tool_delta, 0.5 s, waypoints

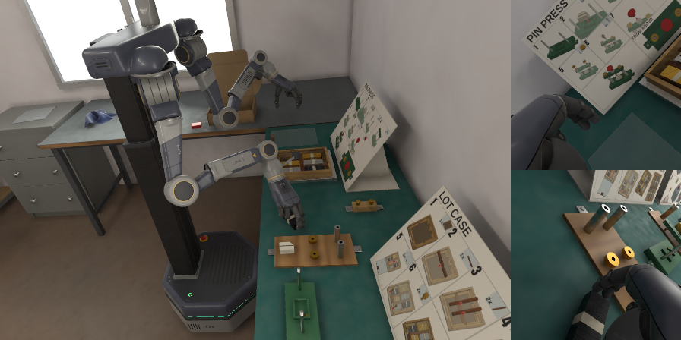R 36 758 811, 0 100 -2, 46 -2 -89, 88, tips 15 -4 124, 24 98 126, 7 99 125, -10 40 66, -21 39 59. L 79 601 1379, 4 100 -1, -95 5 30, 83, tips 15 2 124, 24 -96 126, 6 -96 125, -10 -40 66, -22 -39 60. Base. Camera 782, -7 56 82, 99 12 0

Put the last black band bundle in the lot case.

R500500500500500500473t500518500i500492500m500489500r500500498l500500498 L500500500500500500499t500499500m500500500r500500500l500500500 B500500500
